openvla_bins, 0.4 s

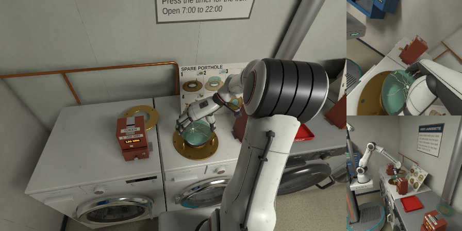R 119 79 831, -3 69 72, -99 6 -10, 136, tips 22 -18 174, 30 155 173, 6 155 175, -18 149 173, -40 147 146. Base. Head -6 46. Camera 1587, 0 -70 -72

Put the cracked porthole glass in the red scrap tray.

131 115 117 128 132 132 255 127 128 128 128 128 128 128 128 128 128 128 128 128 128 128 128 128 128 128 128
